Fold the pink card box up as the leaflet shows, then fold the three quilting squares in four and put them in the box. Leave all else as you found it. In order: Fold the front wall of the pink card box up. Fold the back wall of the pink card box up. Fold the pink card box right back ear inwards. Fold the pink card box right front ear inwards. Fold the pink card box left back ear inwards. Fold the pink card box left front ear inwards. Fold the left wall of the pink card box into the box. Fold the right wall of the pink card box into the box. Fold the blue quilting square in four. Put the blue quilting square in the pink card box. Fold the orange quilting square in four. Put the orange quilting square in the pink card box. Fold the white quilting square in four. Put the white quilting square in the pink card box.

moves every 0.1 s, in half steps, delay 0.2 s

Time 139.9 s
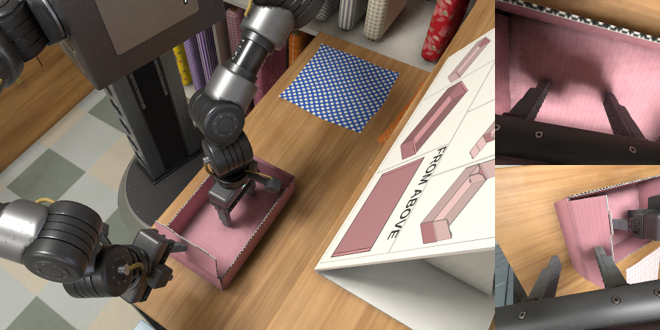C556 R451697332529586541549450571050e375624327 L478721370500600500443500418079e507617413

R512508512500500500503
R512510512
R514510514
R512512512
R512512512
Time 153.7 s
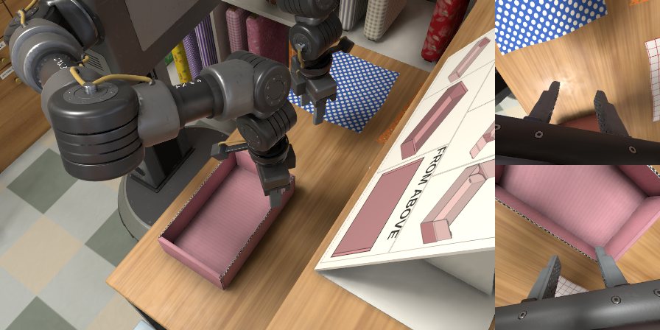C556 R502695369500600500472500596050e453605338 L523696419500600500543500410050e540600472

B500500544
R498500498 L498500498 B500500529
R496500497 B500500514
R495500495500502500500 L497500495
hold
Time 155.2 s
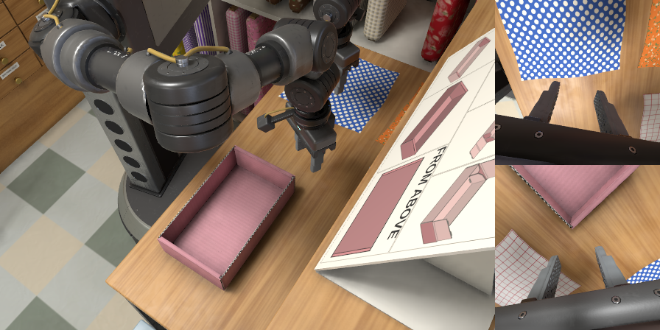C556 R516696388500600500454500589050e475605347 L536696435500600500560500420050e541600491

R509508562500482500497 L562502515500486500500
R509508562500482500500 L566502516500484500500
R511510562500482500500 L568502518500484500500
R513512565500482500500e535502550 L568502518500482498500
R514514569500482500500e536502554 L568502518500484498500
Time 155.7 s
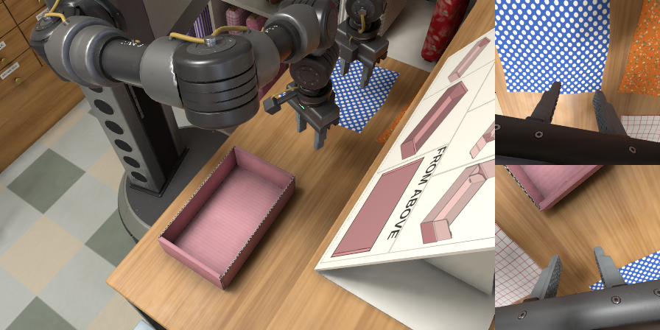C556 R519698402500600500441500581047e483606356 L551696439500600500570501428047e543602495

R515518573500480500500e538508558 L564502516500484500500
R517522577500480500500e539514563 L562502515498486500497
R518528580500480500500e539520564 L556502515498486500500
R519528578500480500497e537522566 L553502514500488498497
R517528573502482500497e531522561 L545500511500488498500
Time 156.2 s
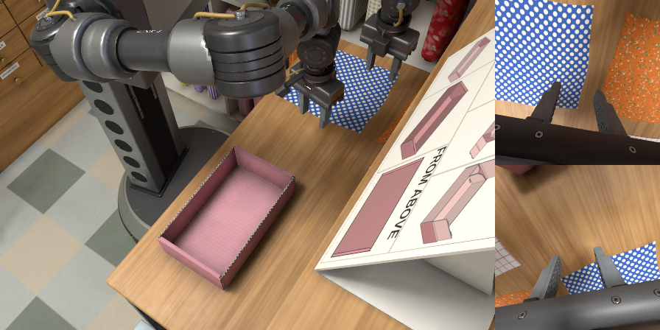C556 R522702418500600500430500572047e493609371 L565697443500600500577500437044e545605498

R515530565502484498500e526518558 L535500507500492500500
R512530552500486498500e521520550 L521500505500494500500
R510530542500488498500
R508528529500492500500
R505530519500494500500
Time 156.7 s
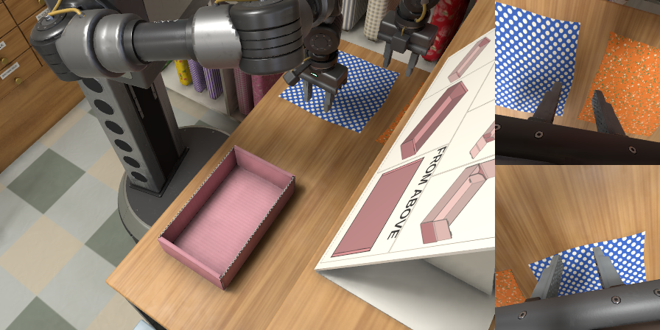C556 R526710434500600500421500561044e499614384 L572697444500600500582500442044e545606497

R504530513500496500500
R502532510500496500500
R503528509
R501524506
R501520504
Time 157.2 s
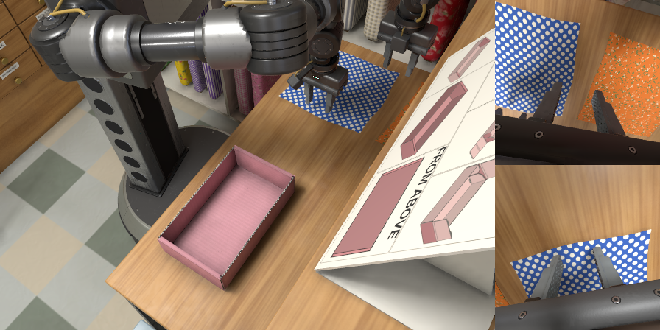C556 R527717436499600500419500559044e501620389 L572697444500600500581500442044e545606497

R500516502
R500514500
R500512500
R500510500
R500506500
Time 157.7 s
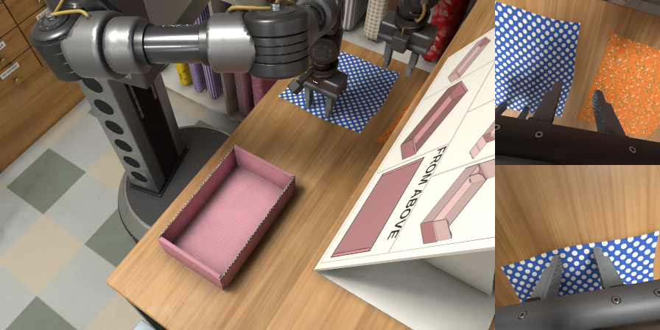C556 R527721437500600500419500559044e502623389 L572697444500600500581500442044e545606497

R500504500
hold
hold
R498502498 L498502500
R499504496 L496502501
R499504494 L493502503
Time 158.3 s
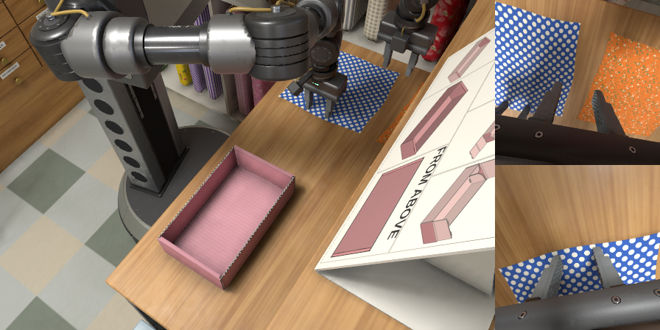C556 R527722437500600500419500559044e502623389 L572697444500600500581500442044e545606497

R497504493 L491500503
R496504489 L490500502
R492504487 L490502502
R489504482 L487504504
R485504480 L483506504
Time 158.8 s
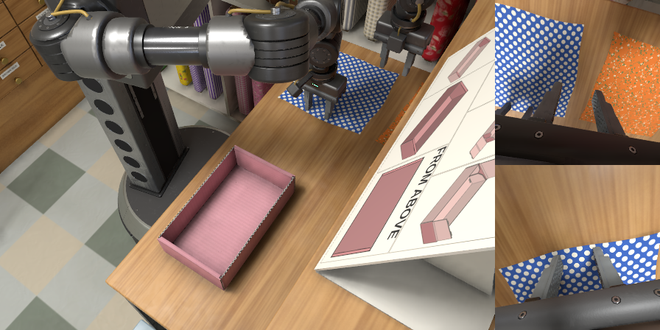C556 R526722435500600500419500559044e501623388 L570697445500600500582500442044e546606499

R483504475 L477508503
R480504471e492494473 L471510502
R478504468 L467514501
R475504464 L463516503
R475504464 L461518504
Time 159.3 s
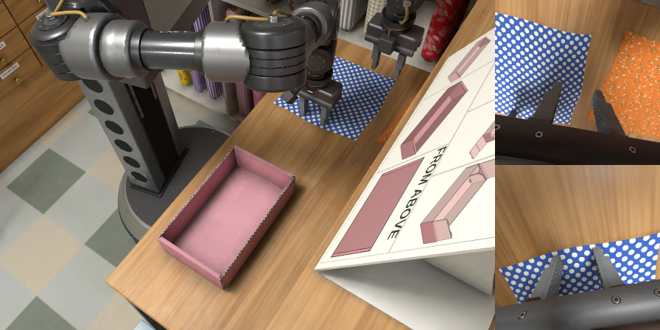C556 R523722430500600500419500559044e500622382 L564699446500600500581500442044e547606501

R473504462 L459520504
R471504461 L455522501
R471504461 L455522503
R473504462 L457522504
R473504462 L457522504
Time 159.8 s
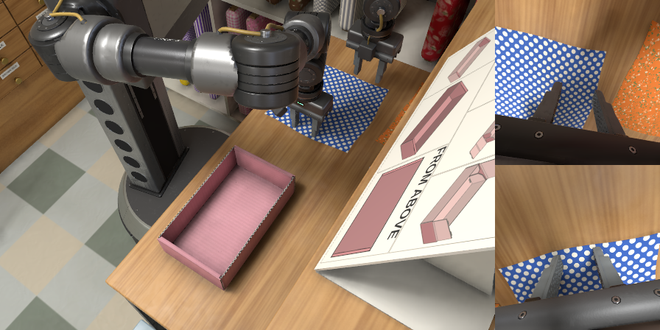C556 R516722421500600500419500559044e496622372 L554704446500600500581500442044e548609502

R473504464e483494465 L457524504
R473504464 L455522503
R475504466 L459522504
R476504468 L461520502
R478504470 L465518503
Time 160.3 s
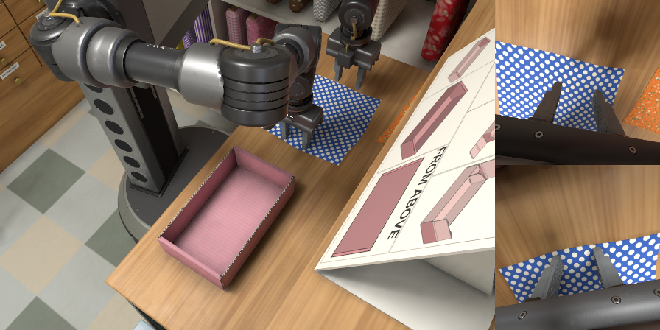C556 R510722412500600500419500559044e492621364 L542710447500600500582500442044e548612502

R480504473 L467516501
R483504475 L472512500
R487504480 L478510499
R490504486 L488506500
hold
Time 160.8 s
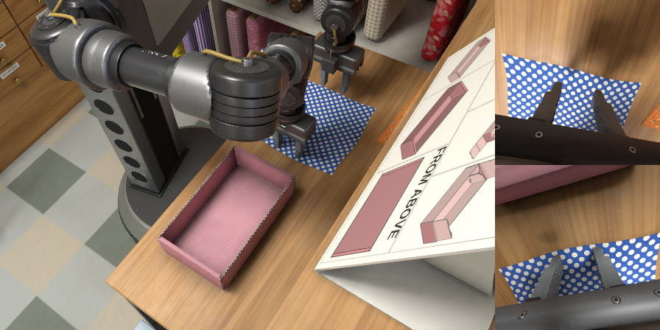C556 R507722407500600500419500559044e489621358 L536713448500600500582500442044e548614500

hold
hold
L500508500
L500516500
L498524500
L498526498
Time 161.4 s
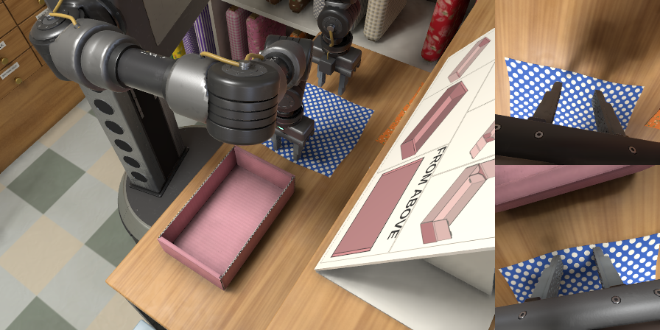C556 R506722407500600500419500559044e488621358 L535714448500600500582500442044e549615499

L498526498
L500522498
L500518500
L500514500
L500512500
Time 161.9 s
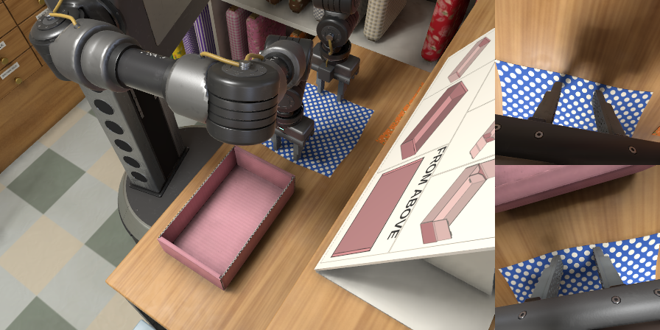C556 R506722407500600500419500559044e488621358 L535720448500600500582500442044e549620498

L500510500
L500510500
R498504500500498500495 L500510500500500500495
hold
hold
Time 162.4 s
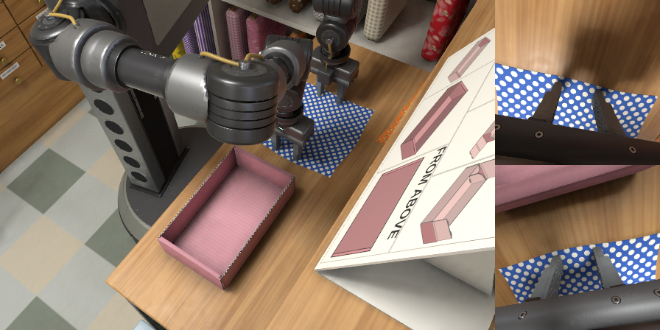C556 R506722407500600500419500559044e488621358 L535722448500600500582500442044e549621498

hold
R500504498500500500494 L500510500500500500494
hold
hold
hold
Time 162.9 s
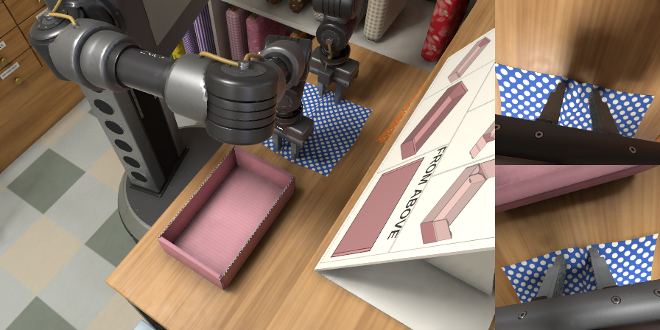C556 R506722407500600500419500558034e488621358 L535722448500600500582500442034e549621498

R502504498500500502494 L500510500500500500494
hold
hold
hold
R500504500500500500495 L502510500500502500493
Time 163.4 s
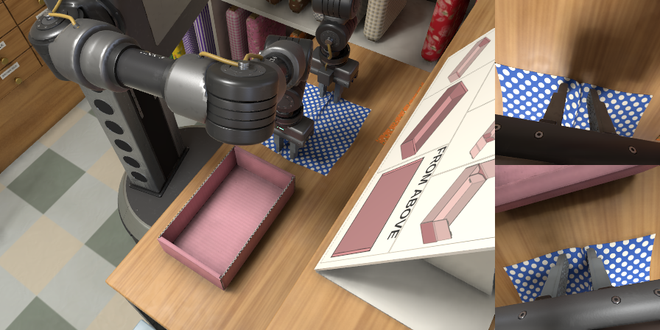C556 R506722407500600500419500558028e488621358 L535722448501600500582500442029e549621498

hold
hold
hold
R500504500500500500494 L500510500500500502494
hold
hold
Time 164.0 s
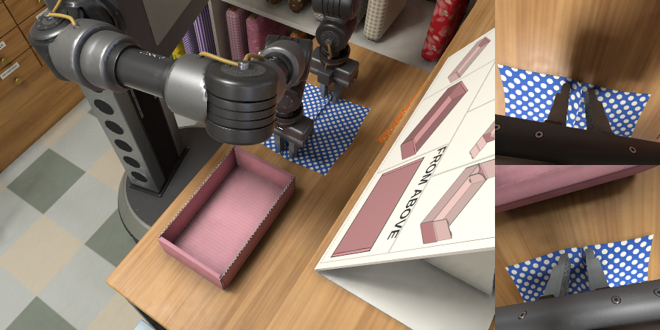C556 R506722407500600500419500558017e488621358 L535722447500600500581500442017e549621498

L500510500500500500500
R500504498500500500494 L500510500500500500494
hold
hold
hold
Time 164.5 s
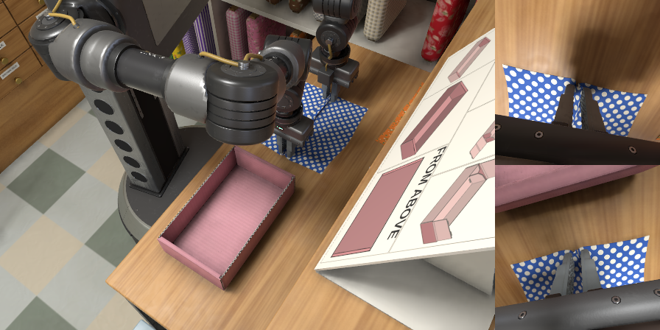C556 R506722407500600500419500558012e488621358 L535722447500600500581500442012e549621498

R500504500500500500496 L500510502500500500496
hold
hold
hold
R500504498500500502495
hold
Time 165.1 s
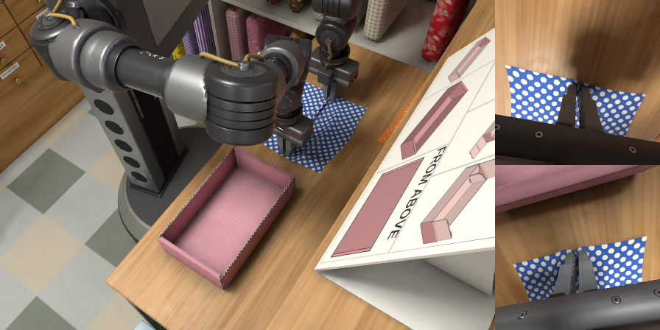C556 R506722407501600500419500558003e488621358 L535722447501600500581499442007e549621498

hold
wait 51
R500498498 L502502500
R500492498 L502496500e498490500
R502484498 L502488500500500500495e498484502
R500478500 L500480500
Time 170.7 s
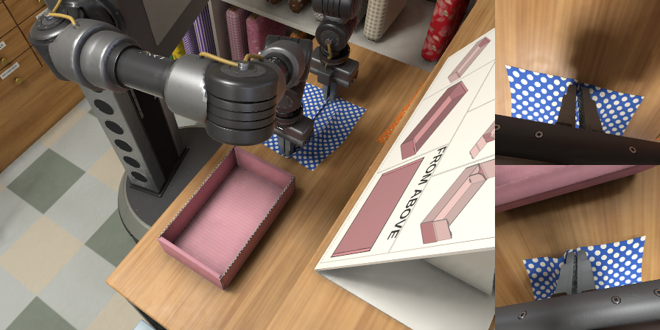C556 R506721407500600500419500558003e488620357 L535722447500600500581500442006e549620498

R500474500 L498472500
R500474500 L500472500
R502472500e494470499 L502472498
R502472500 L502472498
R504466499 L503466496
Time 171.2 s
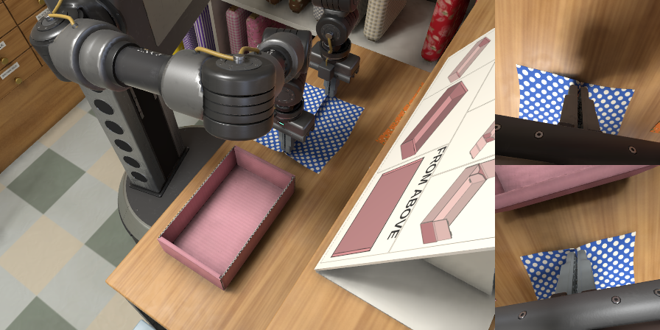C556 R506716406500600500419500558003e487616357 L535716447501600500581499442003e548616499

R507462497 L505462497
R509458493 L507458493
R511456492 L511454492
R514454490 L514452488
R518452491 L516454488
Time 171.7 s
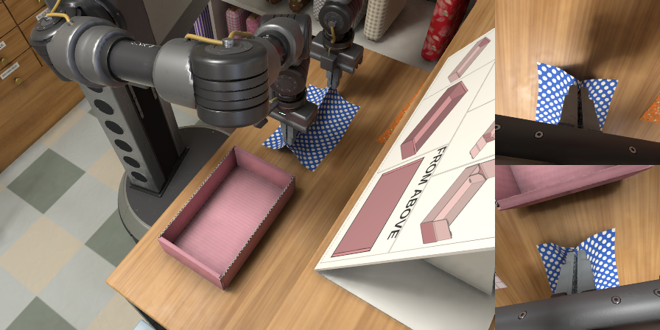C556 R508707406500600500419500558003e484608357 L536708446500600500581500442003e547609500

R518458489 L516458488
R518464489 L516464488
R516470488 L516470486
R518472489 L518474487
R520476487 L520476487
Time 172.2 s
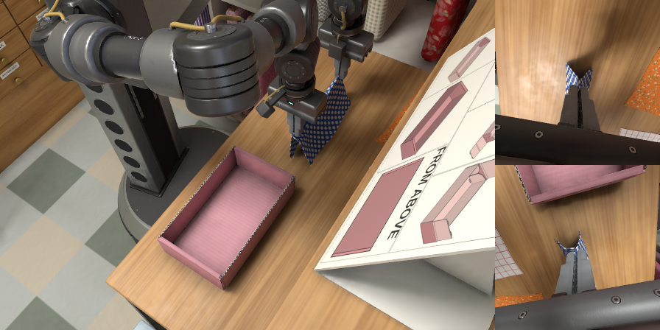C556 R512697403500600500419500558003e481602356 L540697443500600500581500442003e545603499

R522478485 L520478485
R520482485e494484501 L520482485
R518484485e494484501 L520484485
R516486486 L518486489
R516488490 L513488492
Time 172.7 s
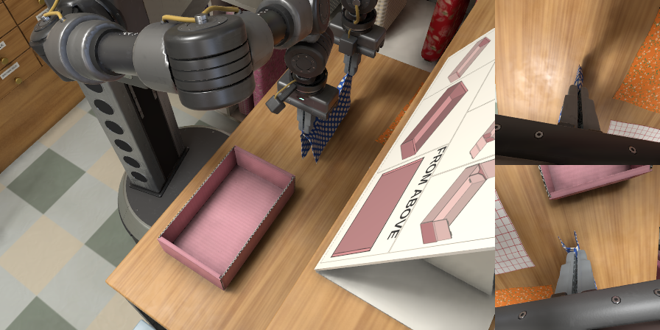C556 R516692400500600500419500558003e480598356 L545692440500600500581500442003e543600497

L509492495
R502498498
hold
hold
hold
